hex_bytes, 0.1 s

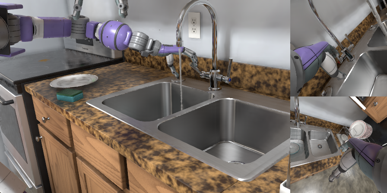R -111 31 723, 0 100 0, 99 0 -12, 96, tips 15 -12 123, 21 106 124, 4 106 125, -13 107 122. L 146 294 1169, 47 88 6, -88 47 1, 70, tips 15 -4 124, 21 -89 125, 4 -89 125, -13 -90 122. Camera 1261, -2 32 95, 100 7 0

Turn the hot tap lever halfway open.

800800800800800800000800800800800800800800800800800800800800800800800800800479800800800800800800800800800800800800
